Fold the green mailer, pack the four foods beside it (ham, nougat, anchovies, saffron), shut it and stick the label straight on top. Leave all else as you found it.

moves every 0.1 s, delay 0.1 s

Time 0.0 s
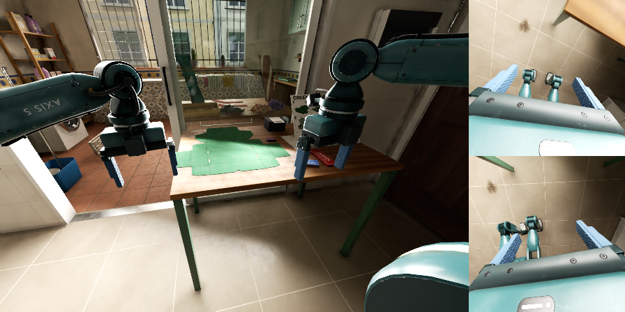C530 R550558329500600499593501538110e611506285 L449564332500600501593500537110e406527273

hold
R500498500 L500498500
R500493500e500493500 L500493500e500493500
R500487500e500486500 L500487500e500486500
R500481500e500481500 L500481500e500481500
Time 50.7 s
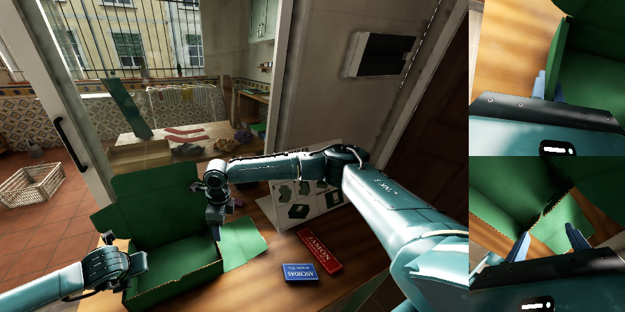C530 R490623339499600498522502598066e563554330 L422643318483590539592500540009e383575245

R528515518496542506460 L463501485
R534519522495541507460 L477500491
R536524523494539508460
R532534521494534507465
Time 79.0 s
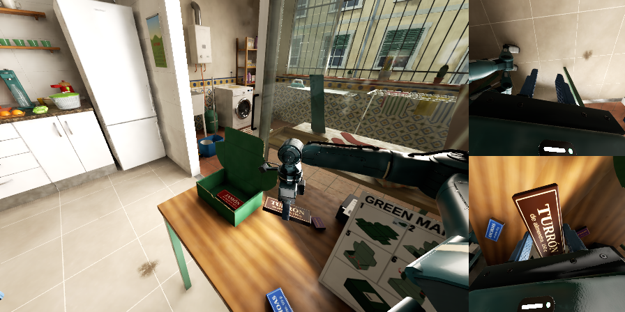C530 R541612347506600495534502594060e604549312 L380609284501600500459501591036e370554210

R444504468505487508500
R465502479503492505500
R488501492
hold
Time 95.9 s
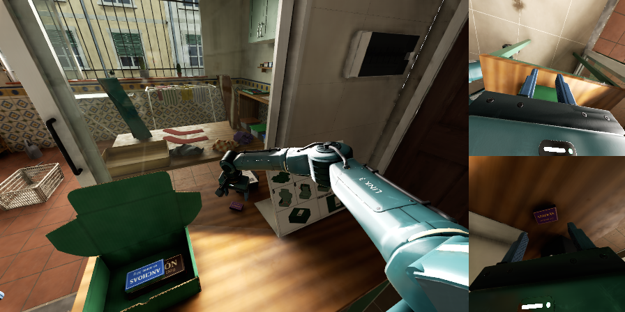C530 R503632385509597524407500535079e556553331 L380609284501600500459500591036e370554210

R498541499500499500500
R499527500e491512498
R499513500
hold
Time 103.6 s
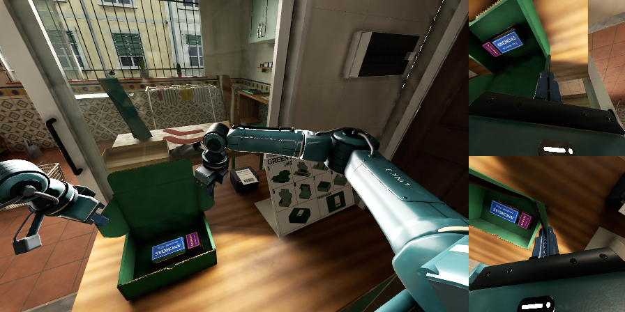C530 R481599356481597515557498582002e564545331 L413598329502592539401497513001e377557242

R504509503513539512500 L540510515515461500500
R503513497517532514500 L532514506519470501500
R503517489521520514500e510513497 L522518494522481504500e510514509
R503518485521509512500e511515497 L513518488521492505500e505525495
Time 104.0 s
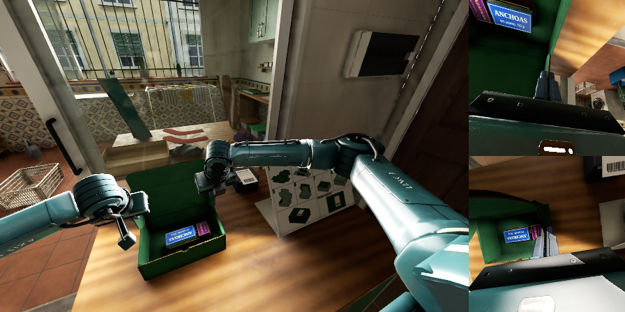C530 R483603356482590540592501539002e568549330 L429601335476582553409500458001e387563257

R504515487517501508500e509514497 L507515488515499506500
R504513491514498505500 L505513490512502506500e499505496
R504512494512497503500 L507512492510503505500e498469511
R503510495511498502500 L506510493508503505500e505441526
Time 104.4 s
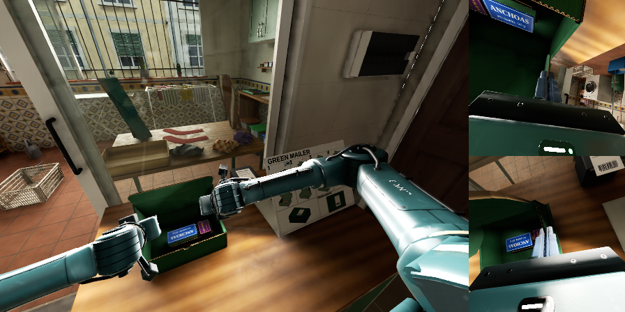C530 R485610351474573563594505534002e572554329 L433608331465562571412504453001e387570254

R502509496510498502500 L506510494506504504500e518430535
R501508496509497501500 L502510495505504505500e531431537
R500506497507497500500 L498506497503503504500e529451526
L497503499e515475511
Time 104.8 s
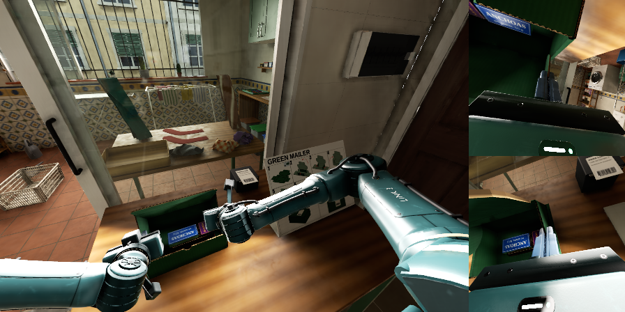C530 R487614349469562572593504536002e574559327 L434612328463549579410504456001e394545267

hold
L499500500
L500501500499500500522
hold
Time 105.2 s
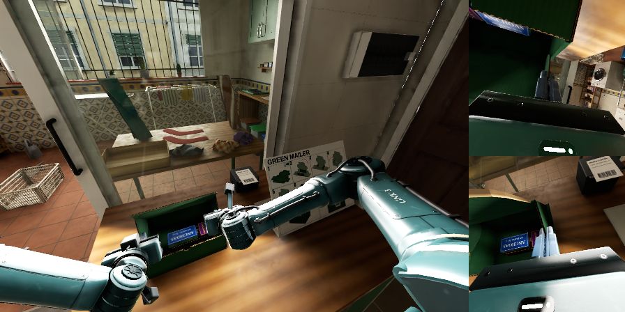C530 R487615349469560573593503538002e574560327 L433613328464548580409502458001e398539270

hold
hold
L499499500
L503492489
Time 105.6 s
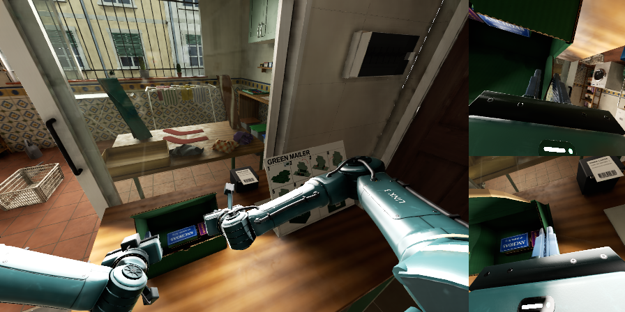C530 R487615349468560573593503538002e574560327 L434613328464548580409502458023e398539270

L509484474499501500500
L504479474492511504500
L493479485482524511500e472462462
L485479493476532515500e466458446
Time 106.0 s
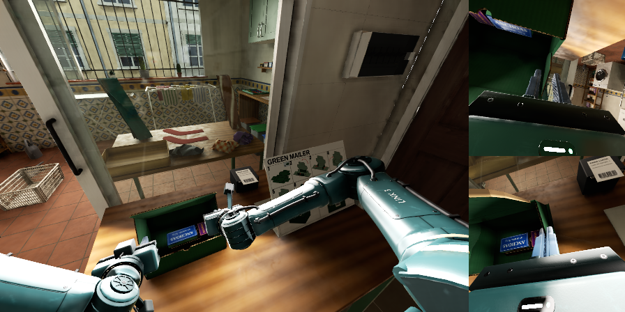C530 R486615349468560573592502538002e573560327 L436608320468551580407498464023e395534267

L484479494474534515540e478451446
L487480494477531513540e497447459
L490483495481525510540e511451473
L490487495484521509540e519457483
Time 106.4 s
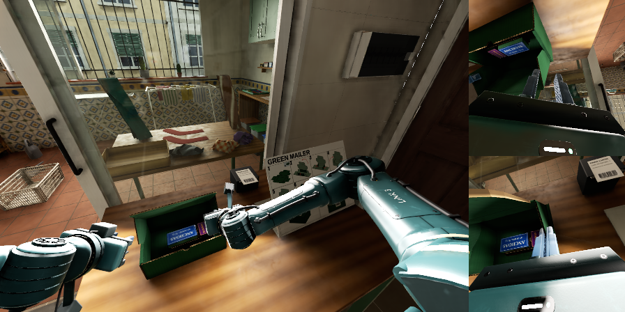C530 R486615349468560573592502538002e574560328 L430599317489573567405473514035e386514247

L489487496485520509500e515469486
L489486496485520509500e507482487
L489487496485520509500e498495489
L490487496485520509500e490507492
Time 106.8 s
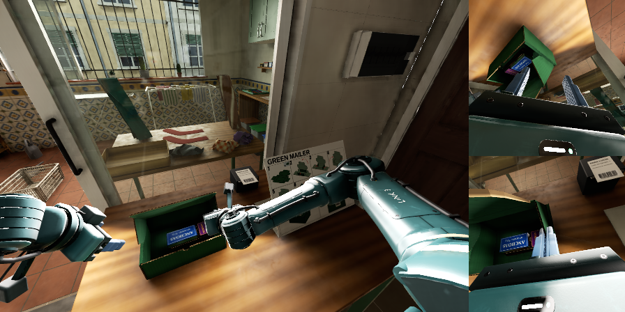C530 R486615349468560573592502538002e574560327 L425593315497586551418469548071e392500240

L491485497481524510500e486518500
L491481498477529512500e488523510
L505481511478526510500e505517531
L526484530482518505500e528506552
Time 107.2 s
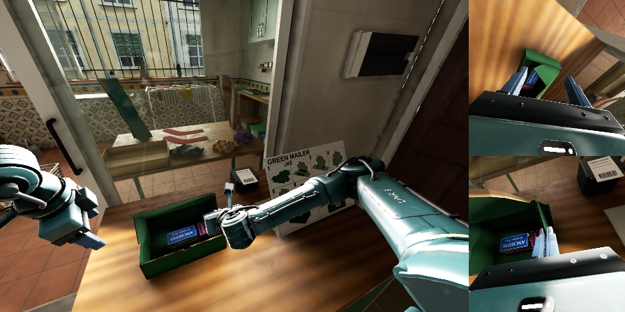C530 R486615349468560573592502538002e574560327 L421586314497596527445476580075e387506239

L545489545486510501500e545504562
L552492550490504498500e552509560
L555496549493501497500
L559500550496500497500
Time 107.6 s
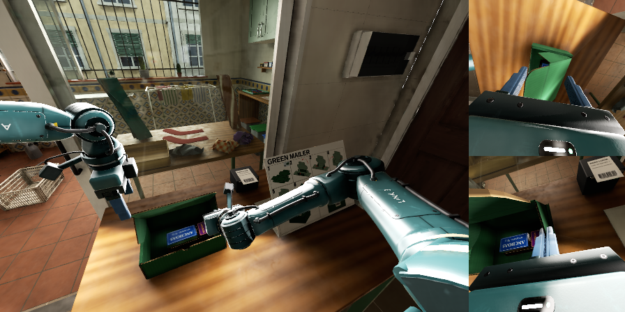C530 R487614350470560574593502537002e573560327 L436580330497600505461494592075e403509263

L561507543498499499500
L564513535500499500500
L548513523
L523507511
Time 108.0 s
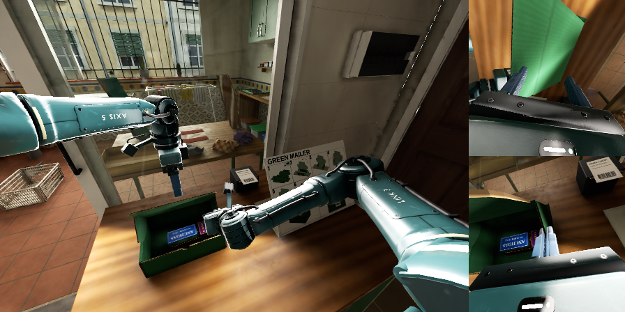C530 R486614349469560574593502538002e573560327 L462582348500600499461501592075e429520281

hold
hold
hold
L499500501500500500500
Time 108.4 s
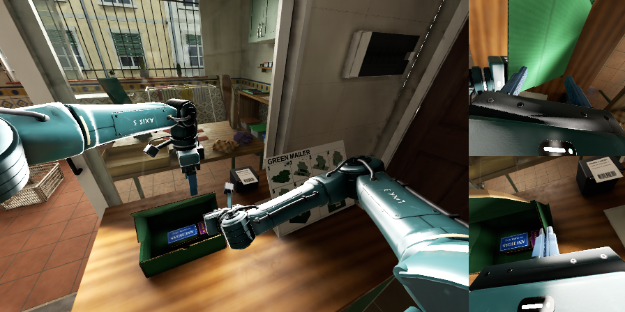C530 R487614349469560574593502538002e573560328 L468584350500600500461500592075e435522284

R500500500500500501511
hold
R500500500
hold
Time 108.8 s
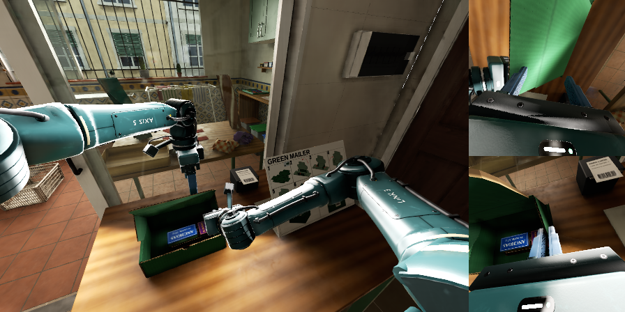C530 R486614349469560574593502538013e574560327 L468583351500600500461500592075e435523284

R501502498502500500500
R505511489511500503500
R507519483520500506487
R505520491522500507500
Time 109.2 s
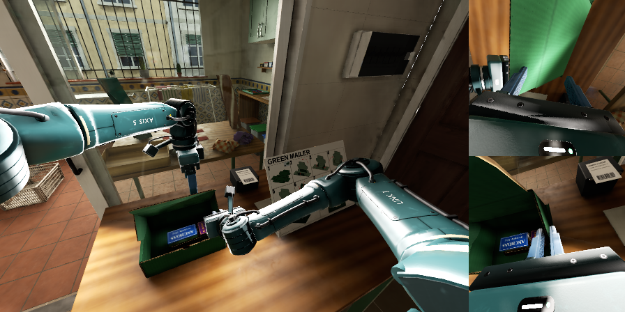C530 R487616347468555577593501538013e573563327 L468583351500600500461500592075e435523284

R501519504518500506500
R499517509510500504500
R498514506e495506499 L501504496
R499509503 L507518482500501500500
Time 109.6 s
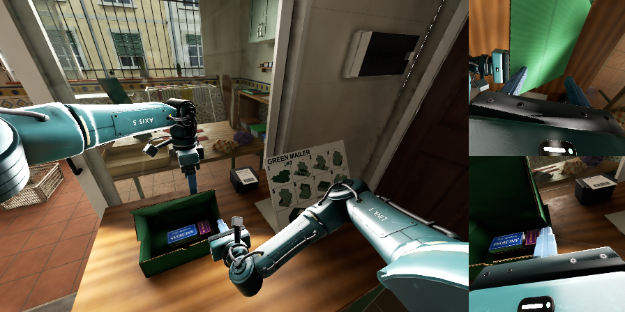C530 R488624347465531588593500537000e571575324 L468583351500600500461500592075e435523284

L512530471500502500500e484492494
L510532476
L506528486500501500500
L502528494503501501500
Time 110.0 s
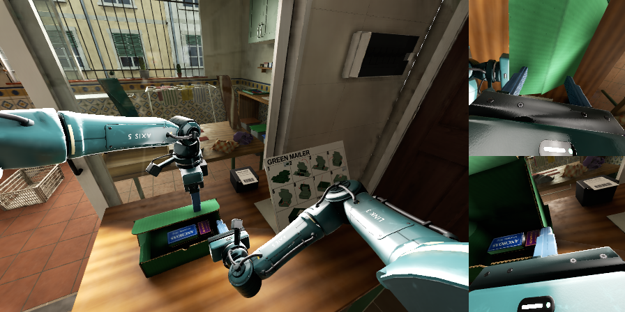C530 R488625348464528589593500537000e570575324 L472593343500600501462499593074e430521283

L500527500507500503500
L498524506511500505500
L496521512510501505500
L493519519501500501500
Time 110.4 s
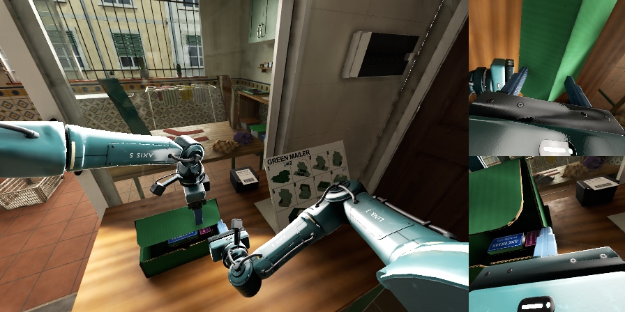C530 R488625348464528589593500538000e570575324 L472603342496599511462488592075e430522283

L492514519493500497500
L498496504495500498500
R502505500 L504480489501500500500
R505501498 L504482489
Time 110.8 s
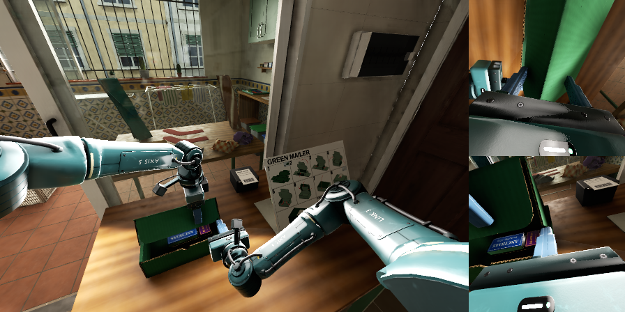C530 R488625348464528589593501537000e570575324 L470607346497600507463492593075e431528284

R509497494
R513497490
R514500488
R508507492
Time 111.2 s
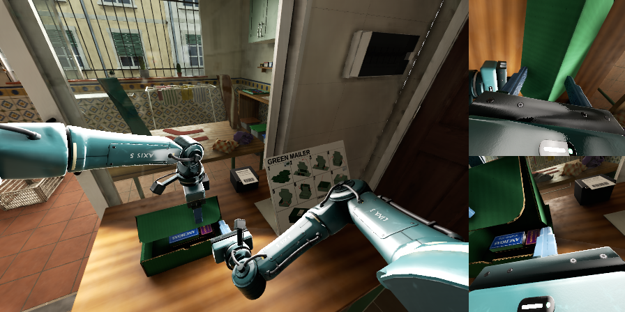C530 R491624345464530588593500537000e573574323 L471602343497600509463490592075e430523282

R503512498
R500512499 L500501501
R501512499e497501501
L500502502500500501500
